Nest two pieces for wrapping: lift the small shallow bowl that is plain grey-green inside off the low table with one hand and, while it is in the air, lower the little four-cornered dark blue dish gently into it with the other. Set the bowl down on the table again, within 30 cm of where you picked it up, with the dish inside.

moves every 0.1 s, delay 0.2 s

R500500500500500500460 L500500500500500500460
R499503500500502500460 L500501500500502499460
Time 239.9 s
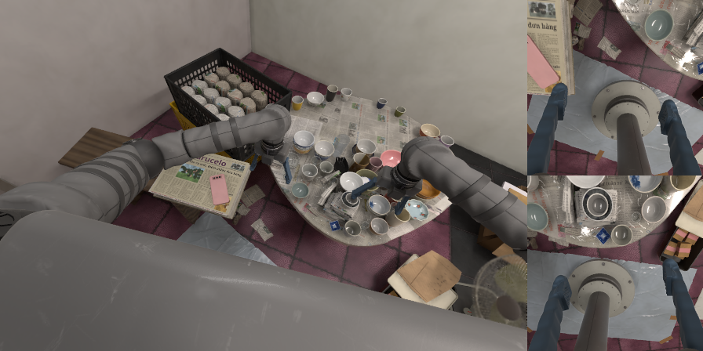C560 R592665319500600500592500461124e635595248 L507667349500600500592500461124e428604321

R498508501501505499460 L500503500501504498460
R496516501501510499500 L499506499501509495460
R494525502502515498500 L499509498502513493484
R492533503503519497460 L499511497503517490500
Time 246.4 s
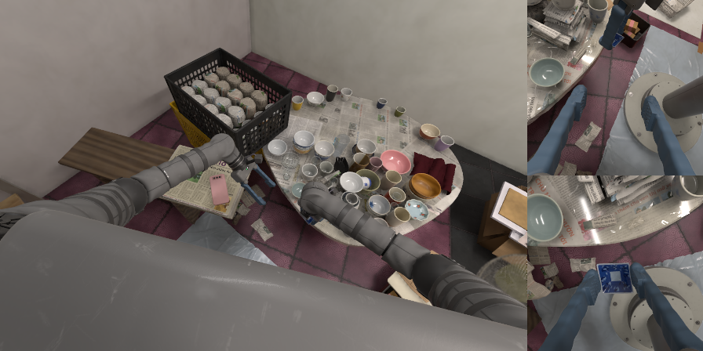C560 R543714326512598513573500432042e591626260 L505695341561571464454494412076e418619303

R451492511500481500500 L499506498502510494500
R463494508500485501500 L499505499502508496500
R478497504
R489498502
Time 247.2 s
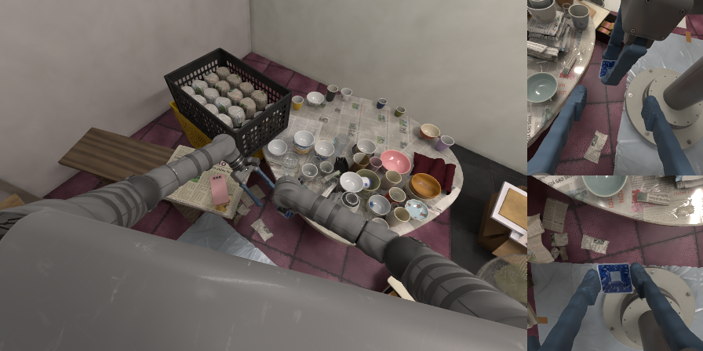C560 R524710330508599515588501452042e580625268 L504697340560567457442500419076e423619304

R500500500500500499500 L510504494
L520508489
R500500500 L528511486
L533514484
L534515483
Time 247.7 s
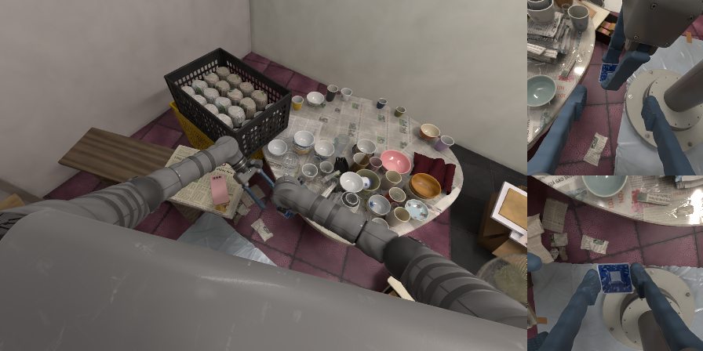C560 R523710330508598515588500452042e580625268 L509699337560567457442500419076e426621303

L531515484
L526515485500500500500
L521516487
L517515489
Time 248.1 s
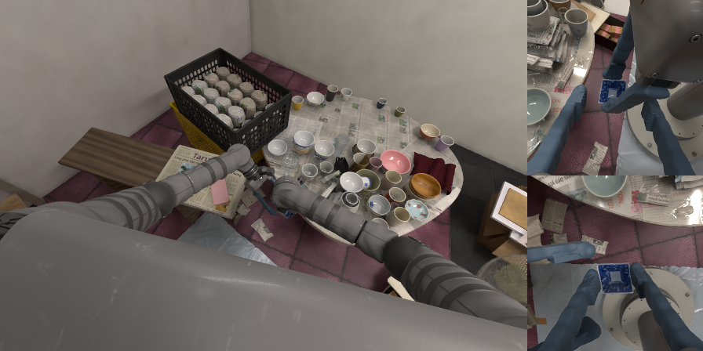C560 R524711330509598515588500452042e580625268 L519704332560567457441500419076e434623302

L513513491
L509510494
hold
L502503498
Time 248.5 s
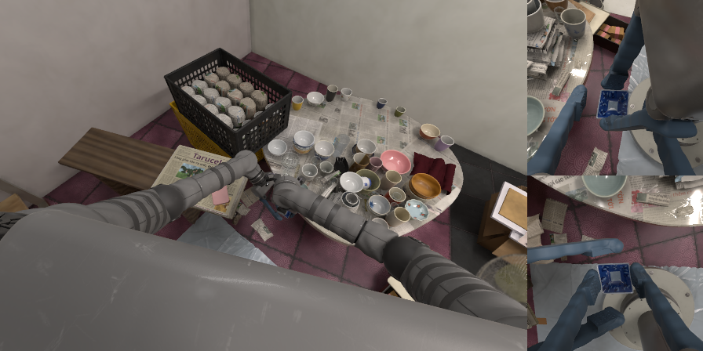C560 R524711330509598515588500452042e580625268 L524708329560567456441500419076e439625301

hold
hold
hold
L500500500500500500460
L500500500500500500460
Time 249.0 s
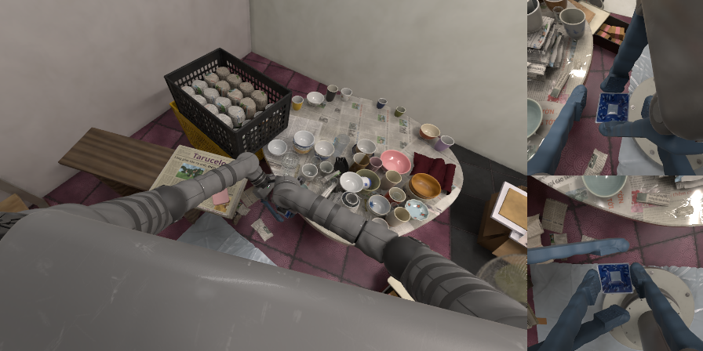C560 R524711330509598515588500452042e580625268 L524709329560567457441500419076e439625300

L500500500500500500460
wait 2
L500500500500500500460
L500500500500500500490
L500500500500500500490
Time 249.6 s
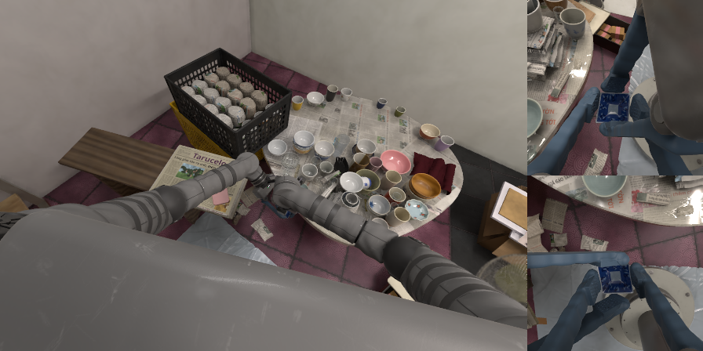C560 R523710330508598515588500452042e580625268 L525709329560567457441500419042e439625300

L500500500500500500490
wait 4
R500500500500500500511
hold
hold
hold
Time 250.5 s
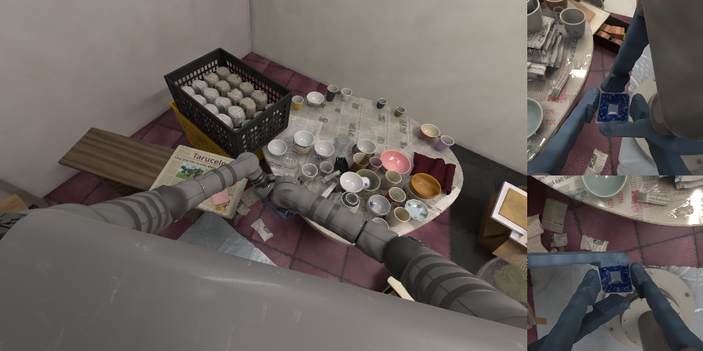C560 R524710330509598515588500452042e580625268 L525709329560567457442500419041e439625300

hold
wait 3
R501493501500500500540 L500502500
R501485502500500500540 L500505500
R502476503500500500540 L499508501
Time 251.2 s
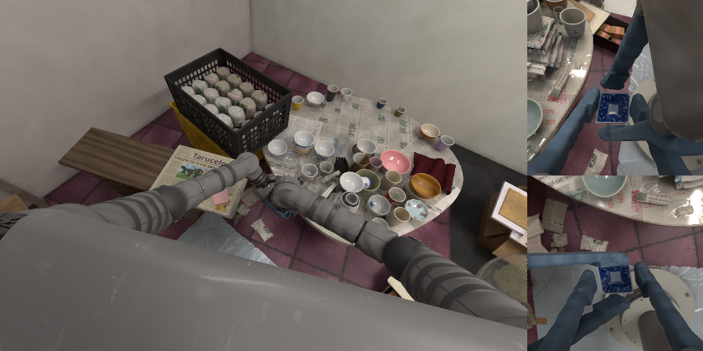C560 R524710330509598515588500452053e580625268 L524709329560567457441500419041e439625300

R504470502500500500540 L497509502
R509470498500500500537 L492509505
R517474492 L487507509
R531486487501498500500e534495488 L480504514
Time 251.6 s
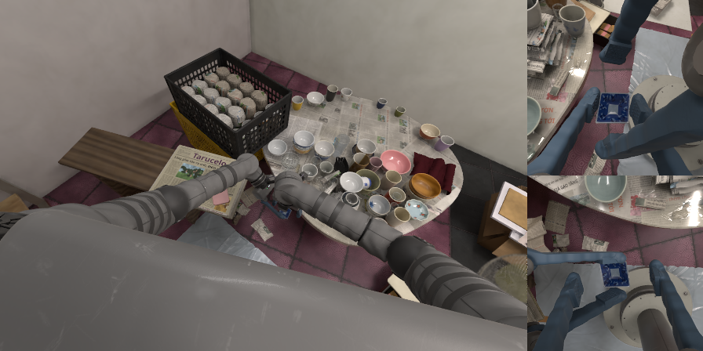C560 R525702331508598516588500452093e583624268 L524712329560567457441500419041e441625300

R541498488503496499500 L476502518
R540509498506491499500 L478500517
R531515512509487498500 L482500513
R521517523511484498500 L489500508
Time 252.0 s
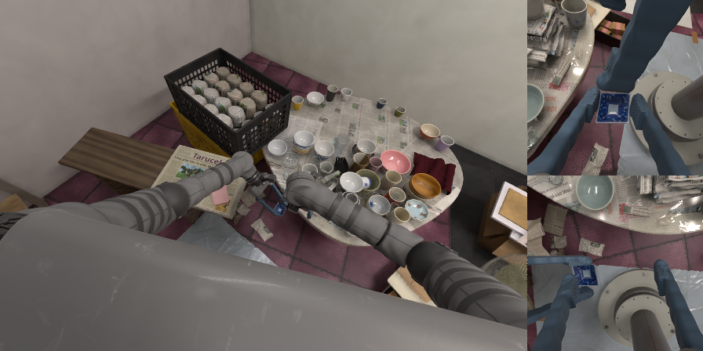C560 R535699328508598519590501456103e594622264 L517713334560567457442500419041e441623303

R515518529513482497500
R512518531513482498500
R510519532514482498500
R510518532514482498500
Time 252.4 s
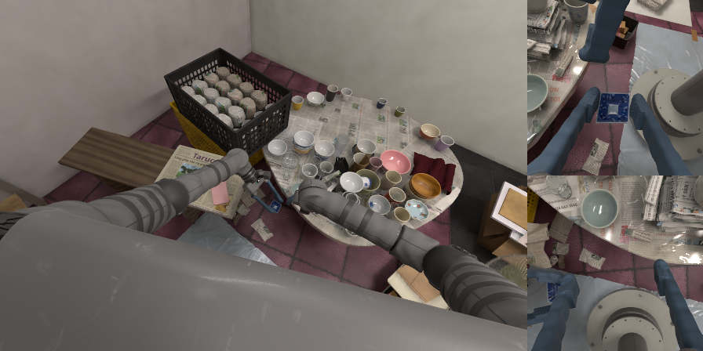C560 R541705335506595532596503473103e599621263 L514713336560567457442500419041e441622304

R509518532514482498500e506494505
R509518532514482498500e504494507
R509519532514482498500
R509522532514482498500
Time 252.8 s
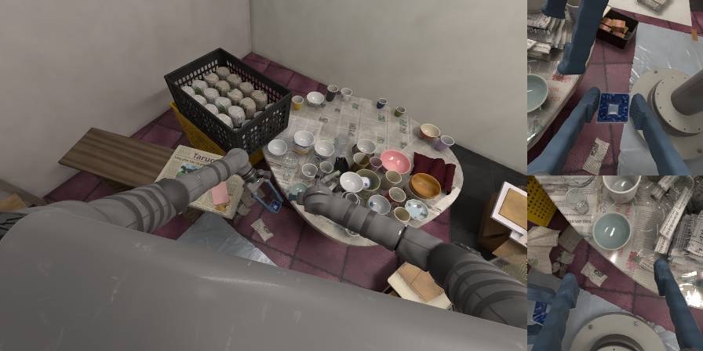C560 R544711346500589546600503493103e601619264 L514713336560567457442500419041e441622304

R508526533514484498500
R505532529512487499500
R503536524510492500500
R500533516507495500500
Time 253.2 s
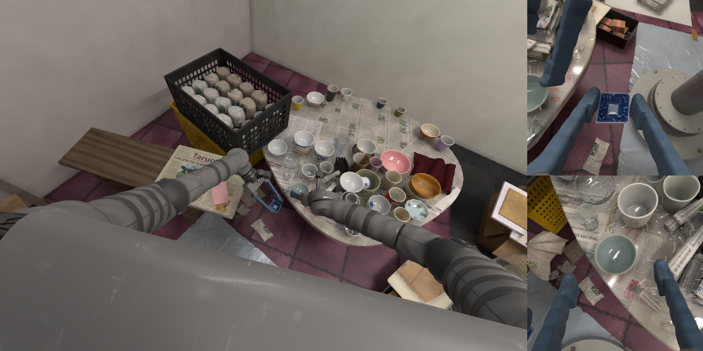C560 R547719356493581558599501511103e598619266 L514713336560567457442500419041e441622304

R499526510505498500500
R499516505
hold
hold
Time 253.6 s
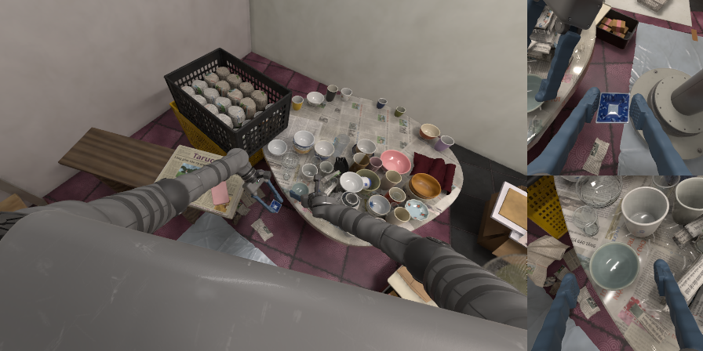C560 R547728361490577563599500516103e589623267 L514713336560567457442500419041e441622304

R500501500
hold
hold
R500503502
R499506504500501500500
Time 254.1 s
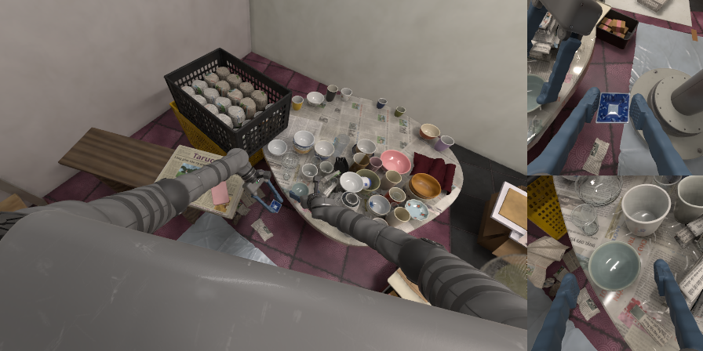C560 R547729361490577564599500515103e588623267 L514713336560567457442500419041e441622304

R498511509
R497515512500502500500
R498518515500502500500
R497519515500503500500
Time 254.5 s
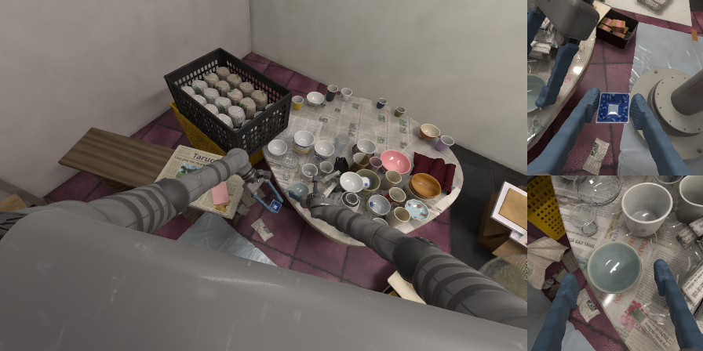C560 R547731363491577564599500514103e582624269 L514713336560567457442500419041e441622304

R498516513
R498513508
hold
hold
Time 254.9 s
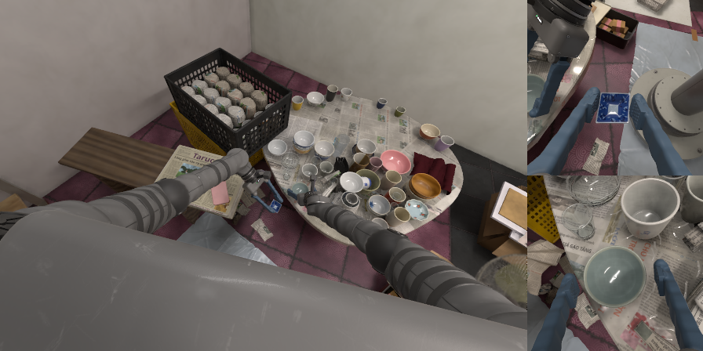C560 R546737367492576564599500512103e567624273 L514713336560567457442500419041e441622304

hold
hold
hold
R500500500500500500460
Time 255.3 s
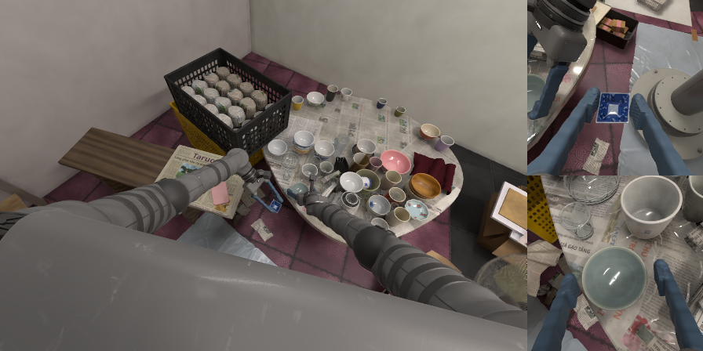C560 R546738368493577564599500512103e563624274 L514713336560567457442500419041e441622304

R500500500500500500460
R500500500500500500460
hold
R500500500500500500460
R500500500500500500490
R500500500500500500490
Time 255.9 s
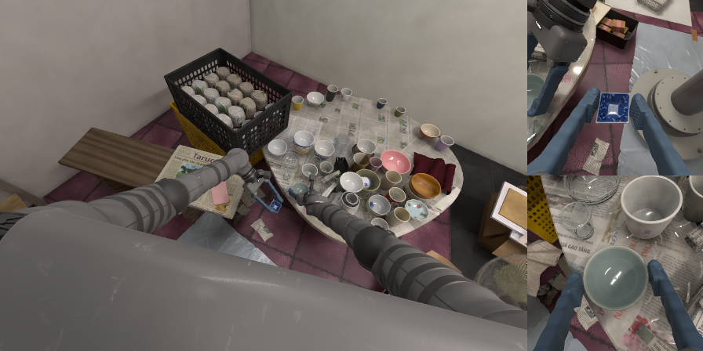C560 R546738368493577564599500512087e563624274 L514713336560567457442500419041e441622304

R500500500500500500490
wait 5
R500494501 L503498501500499500500
R500488499 L506495504500498500500
R501476496500498500500e557497492 L512490507500496500500
R500468491500494500500e568491492 L516486510500494500500
R500464489500488501500 L519483513500492500500
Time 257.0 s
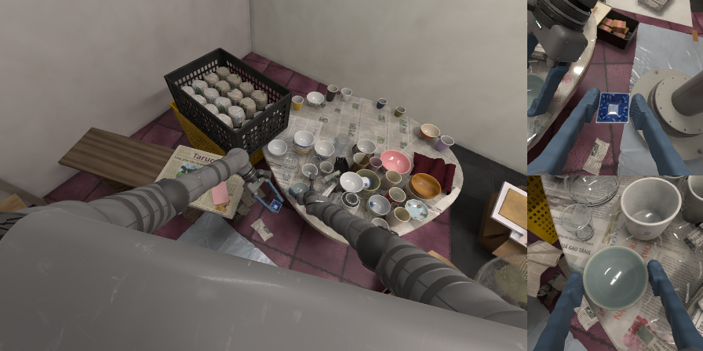C560 R546736368493577564599500512087e571624273 L515712337561567457442500418041e441622304

R499467488499483501500 L521482514500491500500
R499472490500479501500 L522481514500491499500
R499476491500478500500 L522481514500491499500
R499479492500477500500 L521481514500491499500
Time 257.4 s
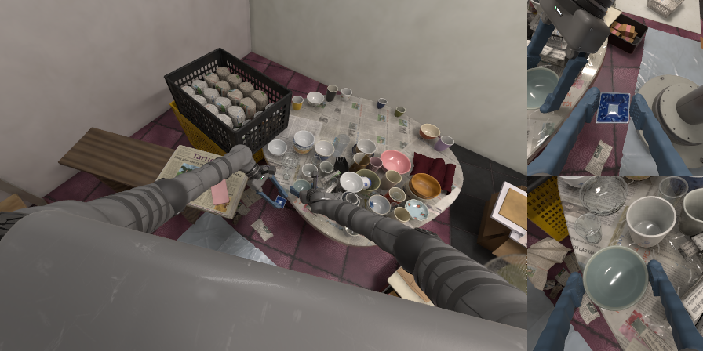C560 R546725365485576563597500524087e591618273 L521707341564567462449500414041e440622304

R499480493499477500500 L521481514500491500500
R500481494499477500500 L521481514500491500500
R501481494499477500500 L522481514500492500500
R501481494500477500500 L522481514500492499500
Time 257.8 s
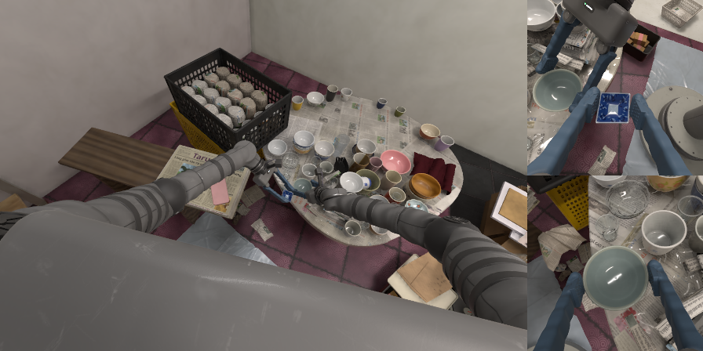C560 R545718362470576557588500547087e601608278 L528701345567567469458500409041e439622304

R500481494500477500500 L522481514500492499500
R500481494500477500500 L522482514500491500500
R500480494499477500500 L522483514500491500500
R500480493499477500500 L522486514500492500500
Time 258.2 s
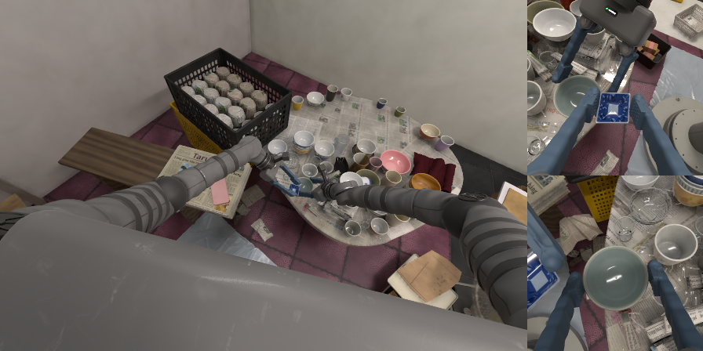C560 R545712360457576548574499567087e604597286 L535695350570567475466500406041e440621305

R501481493499478500500 L521491514500493500500
R501485494500482500500 L519499512500494500500
R501488496500486500500 L516507510
L512513508
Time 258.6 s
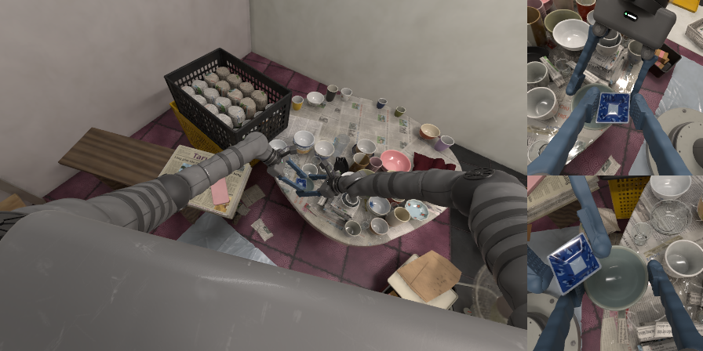C560 R545706358447577536556500583087e603587293 L542691354572567481474500403041e444620307

L510515506
L507513505
L505510503
hold
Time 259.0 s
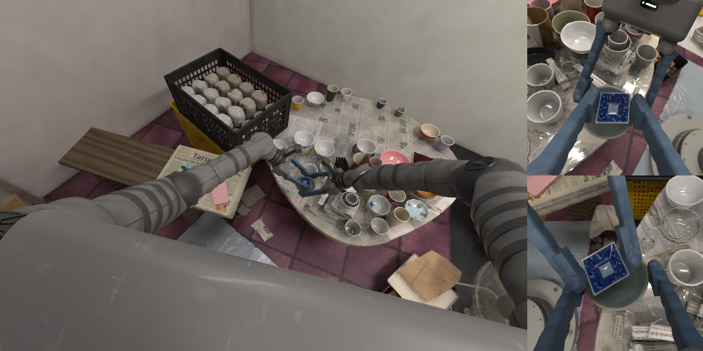C560 R545704357444577531548500588087e603585294 L546694356572567483477500403041e451619307

hold
L500502500
hold
hold
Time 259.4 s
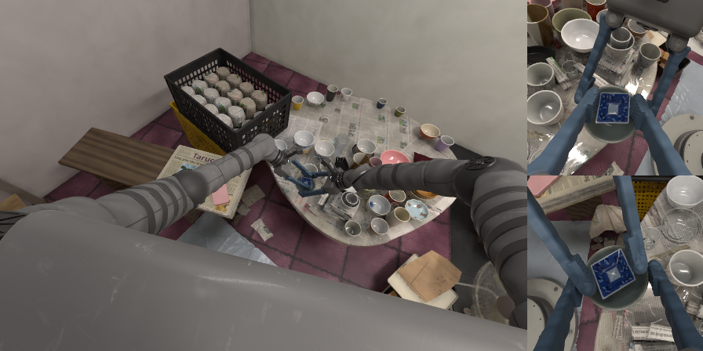C560 R545704357444577531548500588087e603585294 L547696357572567483477500403041e453619308

hold
L500504501
L500508501
L500512501
L500514501
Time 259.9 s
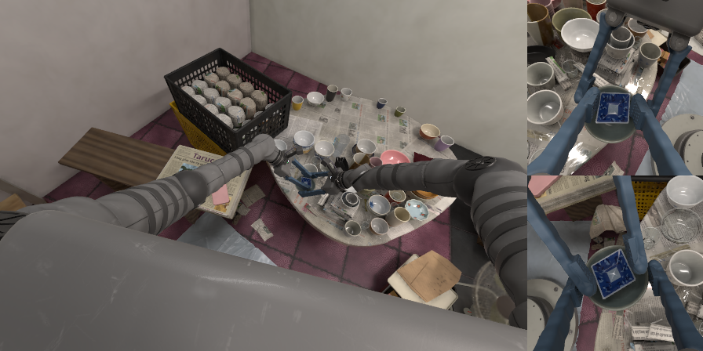C560 R545704357444577531548500588087e603585294 L547697357572567483477500403041e455618308

L500513501
L501511500
L500508500
L500506500
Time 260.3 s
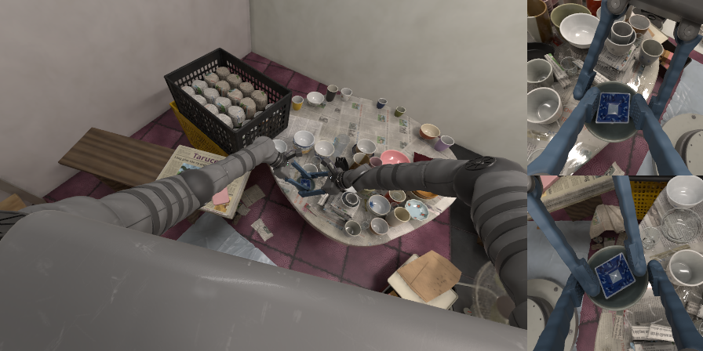C560 R545704357444577531548500588087e603585294 L547701357572567483477500403041e459617308

hold
hold
hold
hold
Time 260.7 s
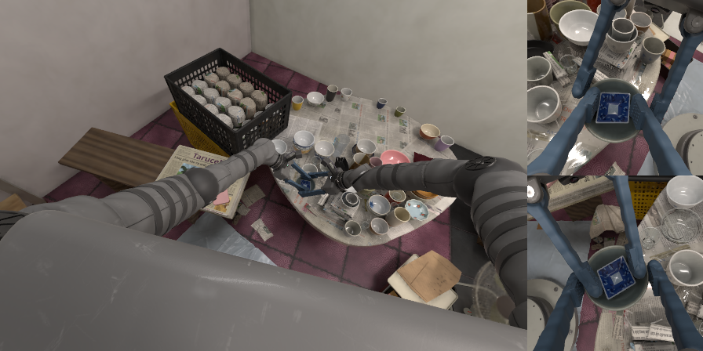C560 R545704357444577531548500588087e603585294 L547703357572567483477500403041e461616308

L500500500500500500510
L500500500500500500505
hold
hold
hold
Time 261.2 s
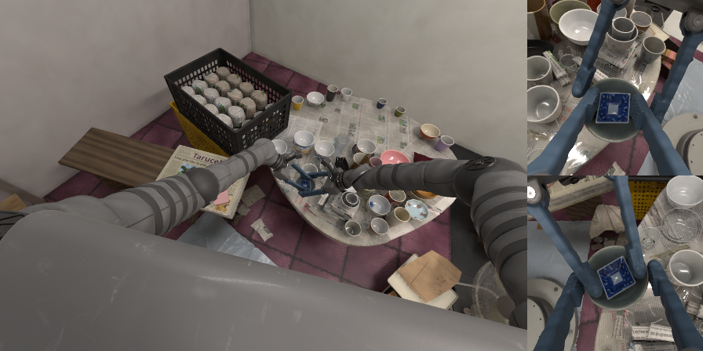C560 R545704357444577531548500588087e603585294 L547703357572567483477500403044e461616308

hold
L500497500
L500493501
R500503500500503500500 L500487501
R499506502499506500500 L498481501
R499512505500513500500 L490476501
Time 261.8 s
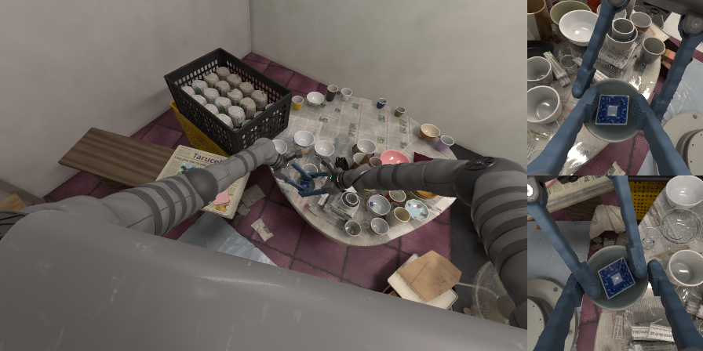C560 R545704357444577531548500588087e603586294 L547701358572567483477500403046e459617308

R500516507500518500500 L480473502e457505501
R500521507500522500500 L468475503
R501522507500524500500 L459479504
R501523508500525500500 L454483505
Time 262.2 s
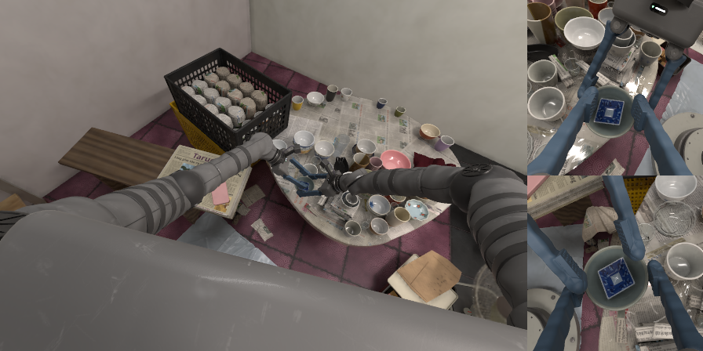C560 R545709359450577540562500579087e603591291 L542694358572567484477500403046e447619308

R501523508501525500500 L454485506
R502523508501526500500 L461488505
R502523507501526500500 L470491504
R503523508501526500500 L482494502
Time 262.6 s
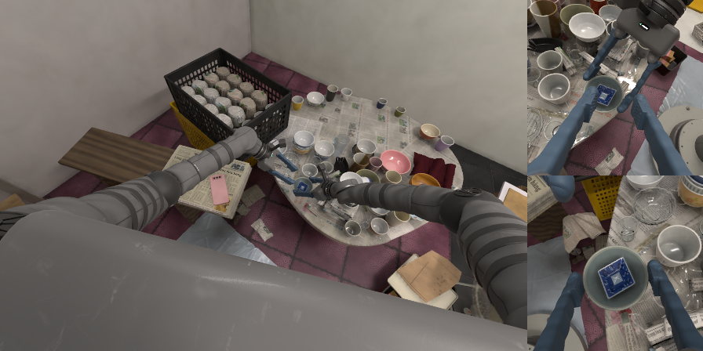C560 R545716362462577551581500559087e601603283 L528689360572567483477500403046e433619307

R503523507500525500500
R503524508500525500500
R503525508500525499500e456534480
R502529509501523499500e446528488
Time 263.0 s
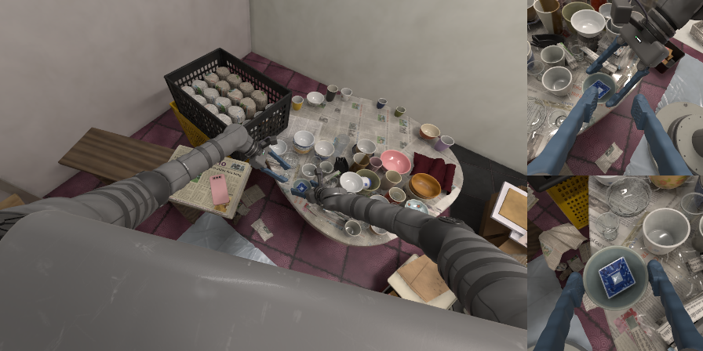C560 R546723364477577560594501535087e593616274 L524687361572567483477500403046e429619307

R501532509501519499500
R500530507501513500500
R498526505
R498518502
